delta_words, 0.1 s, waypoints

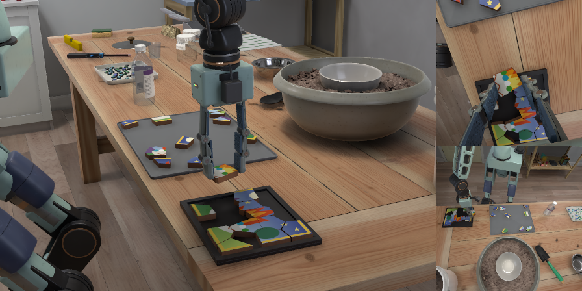R -2 437 1025, 0 100 0, 92 0 39, 48. Base. Camera 510, -1 37 93, 100 3 0

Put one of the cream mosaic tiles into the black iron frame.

R right 19 down 17 near 100 cw 5 close 8 B500500500
